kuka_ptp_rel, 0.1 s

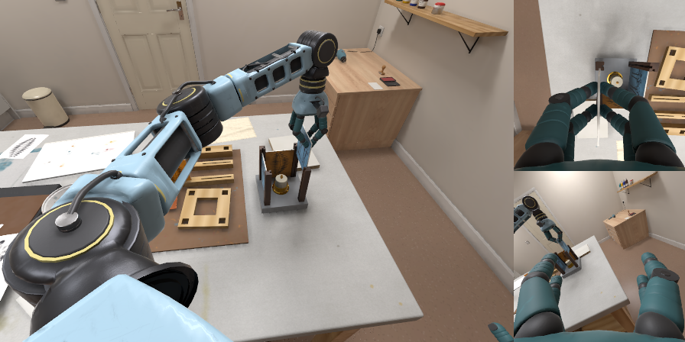R joints -28 25 16 142 79 -46 73, 425 -169 246, 72 68 -16, 57 -70 -43, 112, tips 19 -66 131, 19 66 131, -19 66 131, -19 -66 131. L joints 82 43 -66 62 83 -105 -19, 569 323 235, -7 -11 -99, -80 61 -2, 0, tips 19 6 130, 19 -7 131, -19 -7 130, -19 6 130. Torso joints 788. Base. Head 45 45. Camera 111 58 622, 50 50 -70, 70 -71 0

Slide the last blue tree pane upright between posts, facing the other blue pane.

L: PTP_REL {A1 -1.32, A2 0.05, A3 -0.10, A4 0.12, A5 -0.33, A6 1.32, A7 -0.15}
